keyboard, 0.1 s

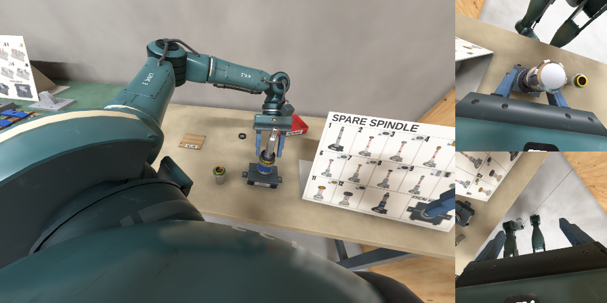R 365 231 57, 0 100 0, 69 0 -72, 110. L 134 362 343, -5 83 -55, -100 0 9, 58. Base. Head 46 46. Camera 505, 0 72 69, 100 0 0

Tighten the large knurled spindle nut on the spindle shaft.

L> q12
